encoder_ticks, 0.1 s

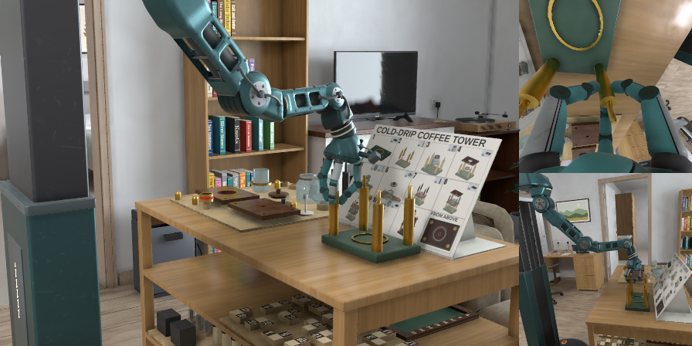R joints -13 36 57 -15 -69 -146, 581 100 938, -19 7 -98, -93 32 20, 20, tips 0 -19 152, 16 9 151, -15 9 151. Torso joints 823. Base. Camera -359 -1109 1273, 51 84 -18, 86 -52 -1
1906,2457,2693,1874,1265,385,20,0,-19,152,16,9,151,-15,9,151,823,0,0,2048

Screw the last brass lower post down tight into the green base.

1905,2457,2696,1872,1262,391,5,0,-11,148,8,5,147,-8,4,147,823,0,0,2048
